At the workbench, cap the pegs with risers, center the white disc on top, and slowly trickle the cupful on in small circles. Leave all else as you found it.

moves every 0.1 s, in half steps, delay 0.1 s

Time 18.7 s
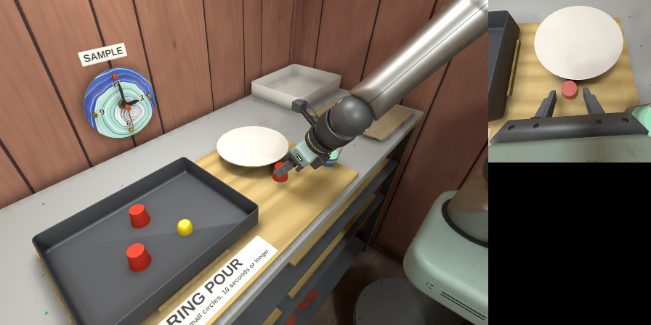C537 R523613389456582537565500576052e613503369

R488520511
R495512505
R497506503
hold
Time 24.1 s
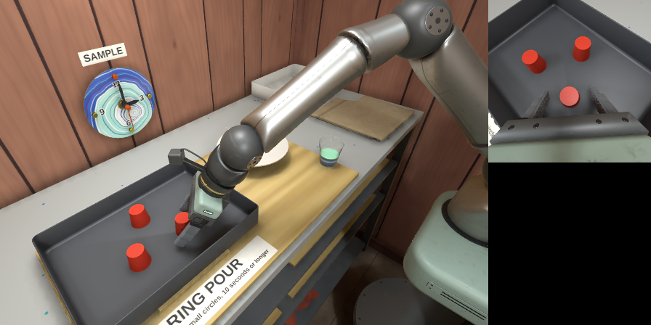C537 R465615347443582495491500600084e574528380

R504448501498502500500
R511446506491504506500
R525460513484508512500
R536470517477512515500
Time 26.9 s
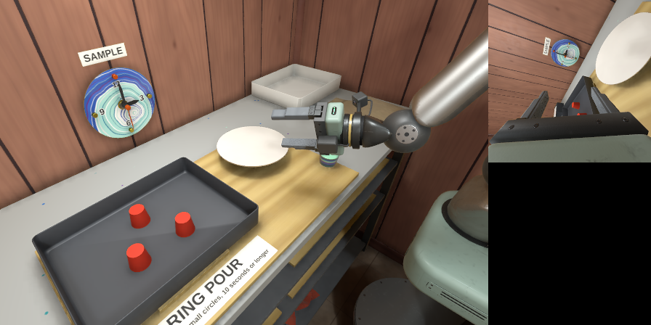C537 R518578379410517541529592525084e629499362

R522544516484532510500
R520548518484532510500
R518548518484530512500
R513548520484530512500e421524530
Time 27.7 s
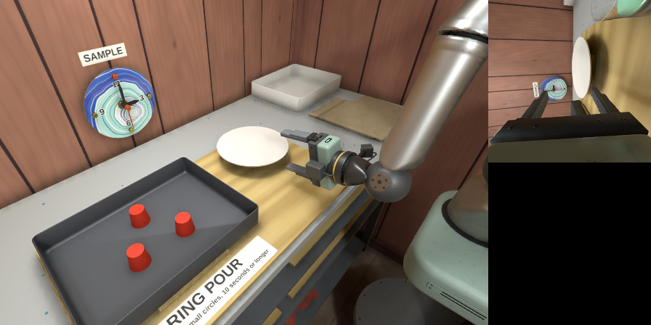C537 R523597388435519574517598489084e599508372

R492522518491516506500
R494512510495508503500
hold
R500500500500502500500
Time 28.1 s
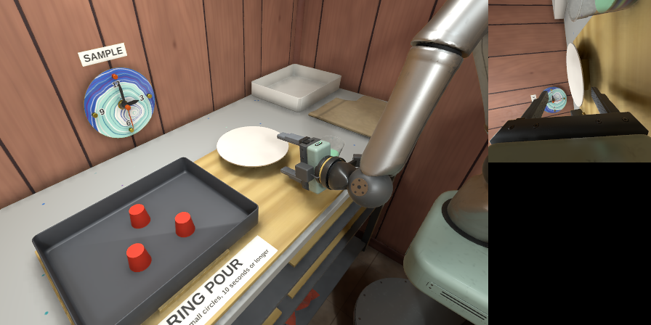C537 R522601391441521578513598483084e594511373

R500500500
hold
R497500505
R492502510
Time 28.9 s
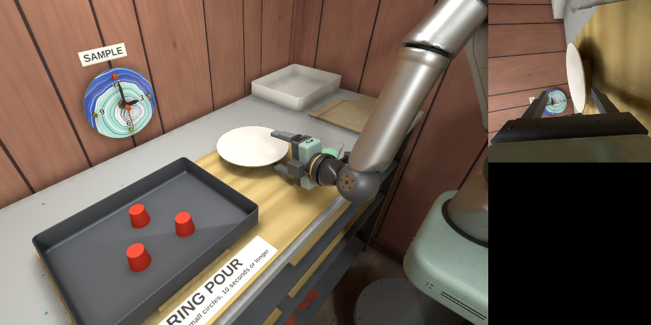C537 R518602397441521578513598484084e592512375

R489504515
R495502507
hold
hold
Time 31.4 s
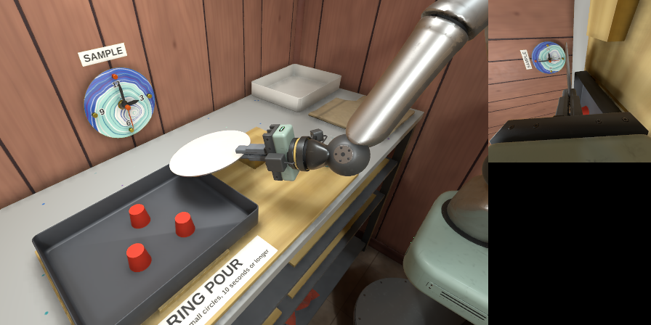C537 R492590375411526538525597492002e601508376

R448490440500464498500e486510521
R450492441500464498500
R451494443500464498500
R450500441500464498500
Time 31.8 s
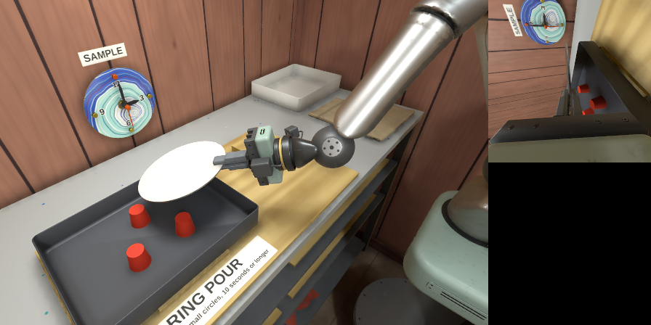C537 R481588362405528511528596499002e598510380

R450504441498464498500
R458516450498466498500
R471530461498468498500
R482536475498472500500
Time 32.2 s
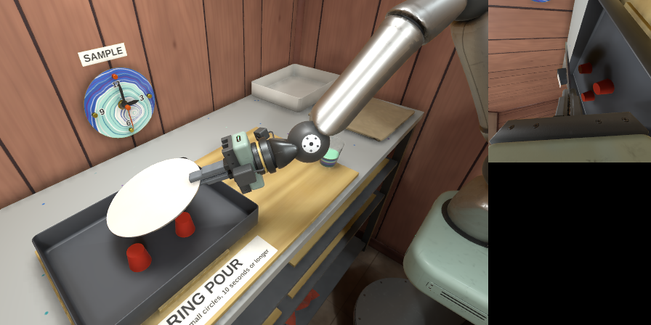C537 R471590350406531485530595506002e590517389

R494528489498482500500
R499516496498490500500
R500506498500496502500
Re496508511
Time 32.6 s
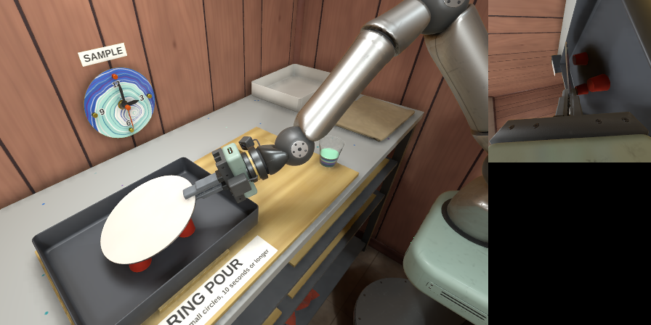C537 R470596348409532473530595509002e587522396

hold
hold
R500500500498500502500
hold
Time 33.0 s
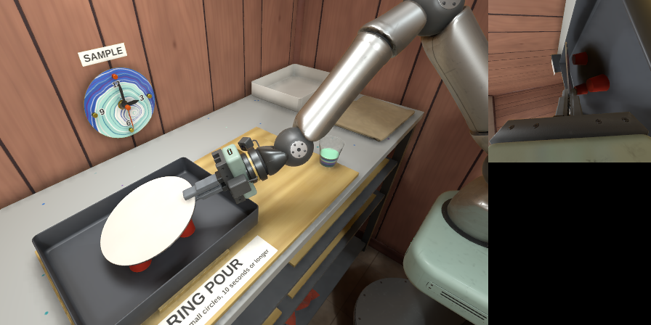C537 R470596347409531474530595509002e587523397

hold
R502504500
R500510500
R500514500
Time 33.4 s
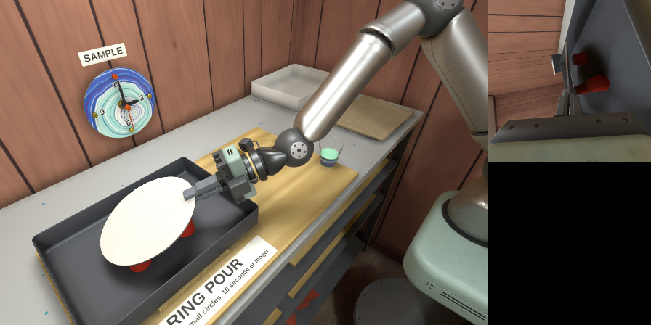C537 R470597347409531474530595509002e586524397

R500514500500500500521
R500510500499500496500
R500506500501500494530
R500504500503500495500
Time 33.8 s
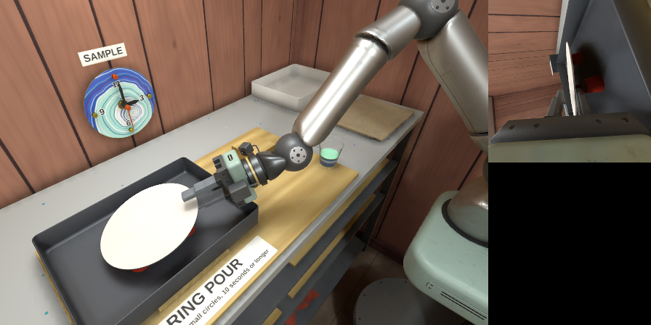C537 R470599348409533474532594509037e586524397

R500506500503500493520
R500508500501500494500
R500506500501500494521
R500508500503500493500
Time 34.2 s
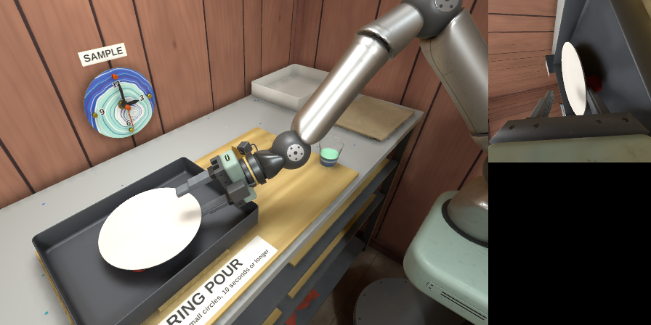C537 R470601347411537474536593510077e586523395

R500506498503500493500
hold
hold
hold
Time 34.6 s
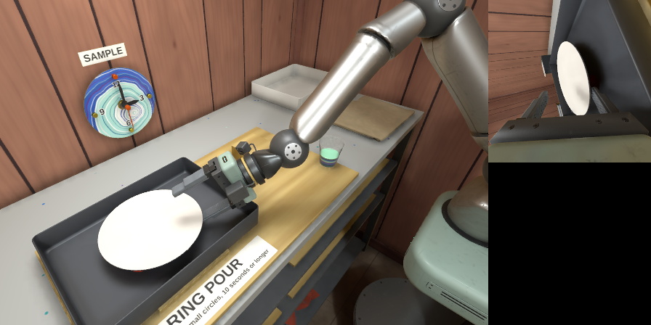C537 R469602347412541474539591511084e586523393

R511496504
R526488509
R545476517503500497500
R559468524507502494500
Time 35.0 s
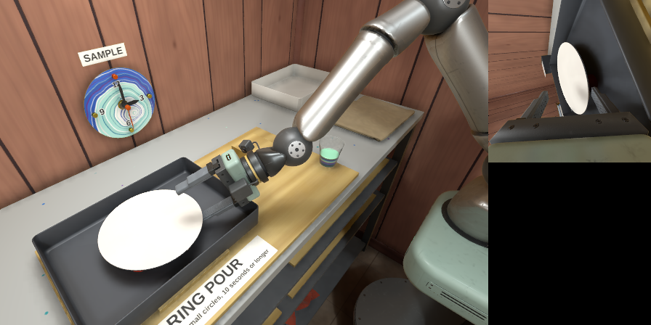C537 R472600348412541475539591511084e588521394

R564460531514504489500
R562458540520506481500
R563462545524508478500
R569470552527508476500
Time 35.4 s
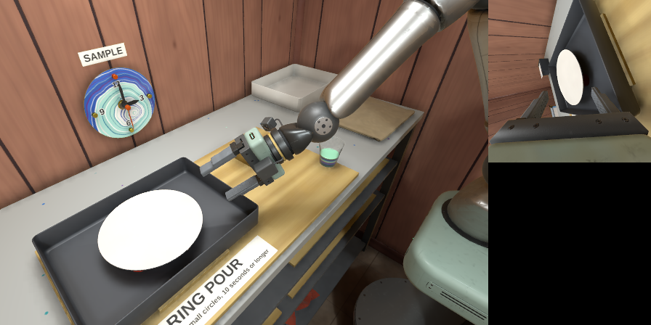C537 R487591356416552483549585521084e610506381

R574480555527508476500
R578486557527508476500
R581492560527510476500
R583494562527510476500
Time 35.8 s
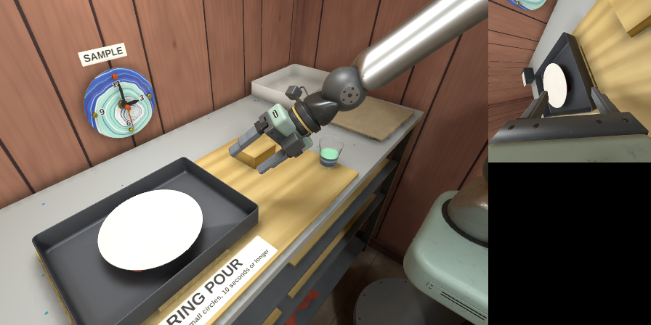C537 R502588367425566498563571532084e622500368

R584496567527510476500
R584498567529510475495
R584500564529508475500
R583504562527508476500
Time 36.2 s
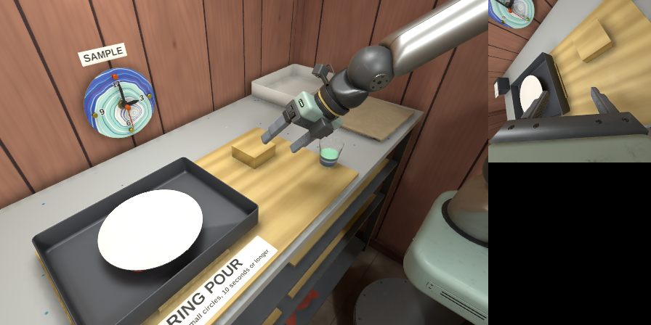C537 R522587382441578521578548541079e638498360

R581510560527510476500
R578516559527510476500
R576524557527508476500
R574530555527508476500
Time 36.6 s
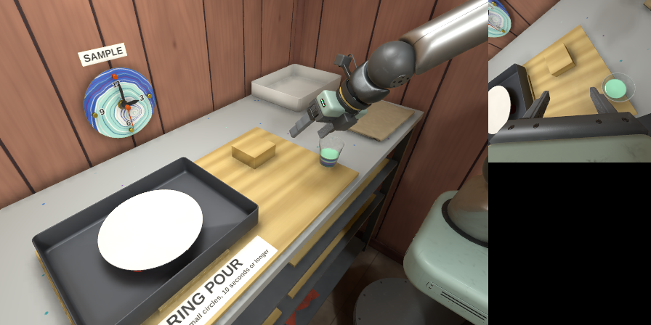C537 R538589393455581538586528543079e643498358

R566534547526508478500
R554536539522508481500
R537528529515506486500
R522518516508502492500
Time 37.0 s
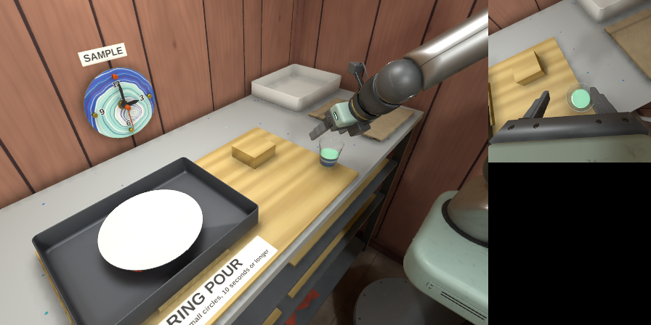C537 R553597405472578557591504540079e642498358

R511508506505502495500
R502504502
R498502500500500500500
R500500500
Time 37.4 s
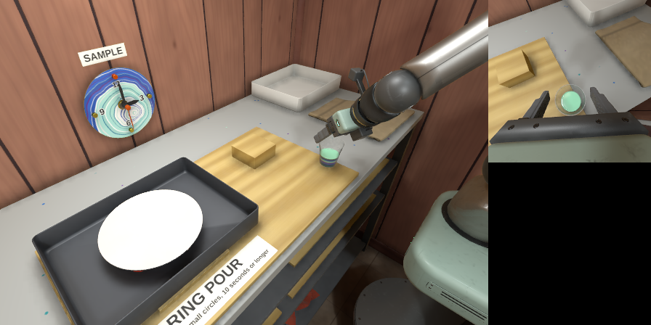C537 R555599406475576559592500539079e641498358

hold
hold
R500510500
R500522500
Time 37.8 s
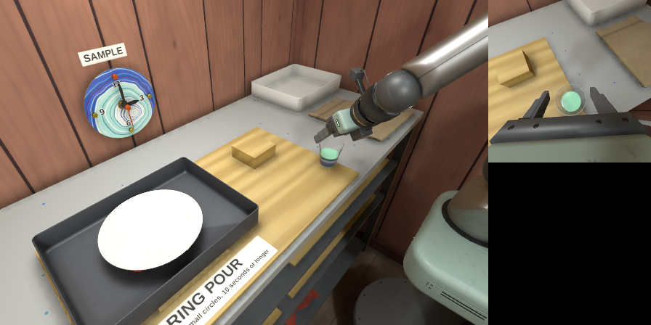C537 R555599406474576559592500540079e640498358

R500536500
R500548500500500500497
R500554500
R500552500500500500497
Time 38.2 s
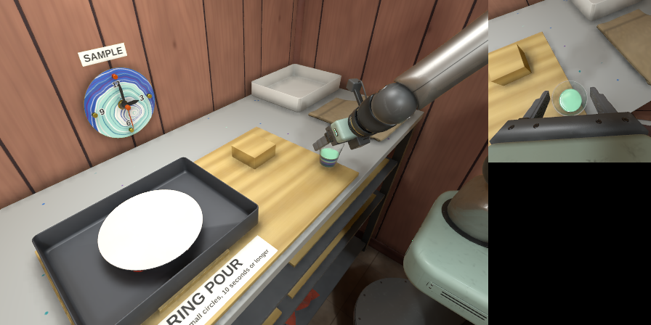C537 R555606406475576559592500539076e635498361

R502540498
R500528498500500500497
hold
R500504502500500500497
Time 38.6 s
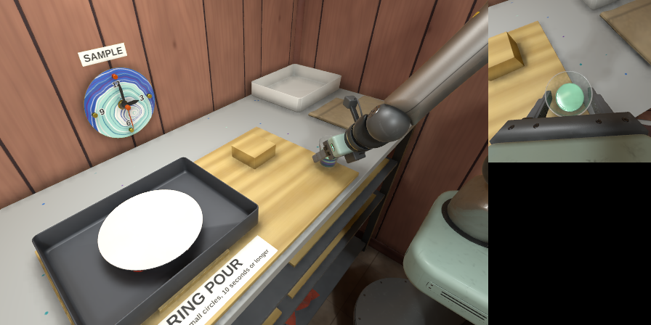C537 R555616406475577559592500539070e626499366

hold
R500500500500500500497
hold
R500500500500500500497
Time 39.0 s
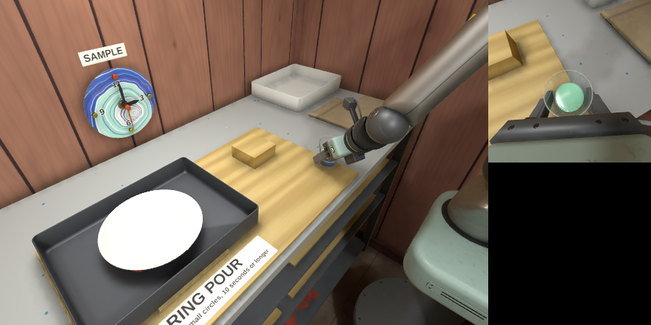C537 R555616406475576559592500539064e626499366

hold
R500500500500500500497
hold
R500500500500500500497
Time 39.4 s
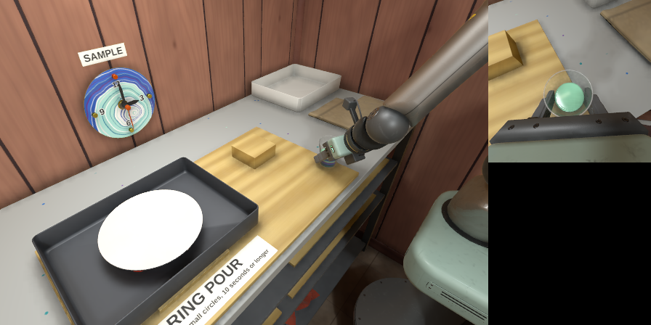C537 R555616406475576559592500539058e626499366

hold
R500500500500500500497
hold
R500494500500500500497
R500484500500500500497
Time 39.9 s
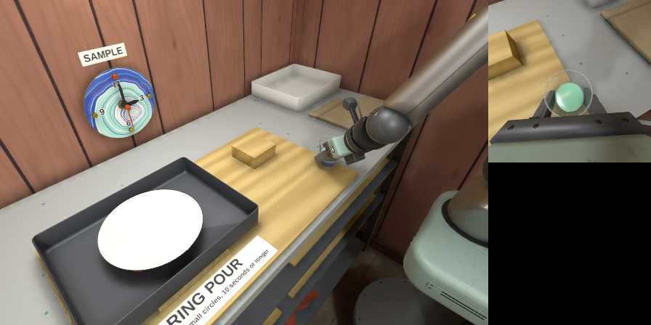C537 R555615406475576559592500539055e626499366

R498466498498500500497
R492448493498498500497
R478444484496498501497
R456456469492496502497
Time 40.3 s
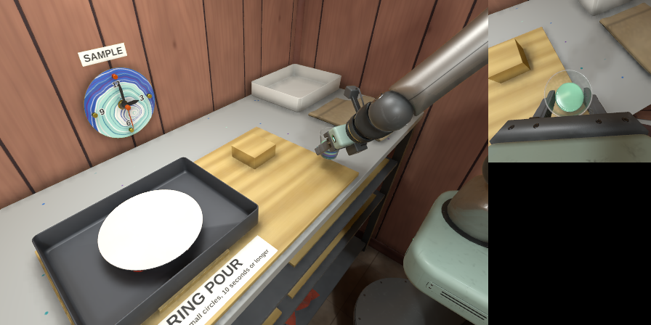C537 R554607405474577558592501540055e632499362

R435472455488494503497
R420482444486494503500
R413488437484494503497
R410488436482492504500
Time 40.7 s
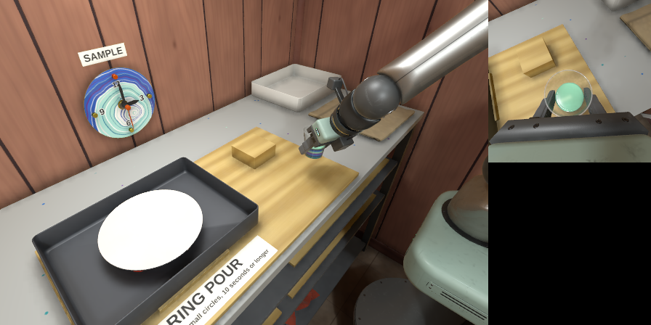C537 R539601395470582550590506543055e630499363

R410488434482492504500
R410488434483492506500
R410488434483492506500
R410486436482492504500
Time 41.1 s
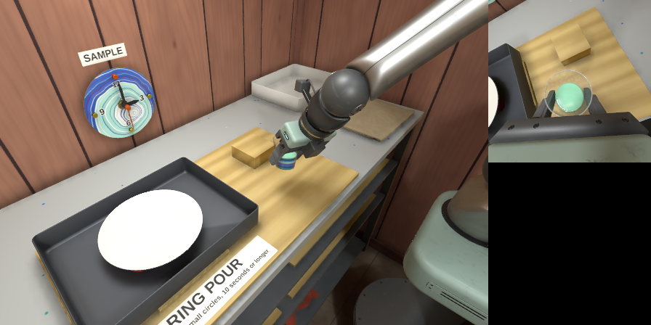C537 R519598380465586537587515547055e618501367

R410488436482492504500
R410488434483492506500
R410486436483492506497
R410486436485492505500
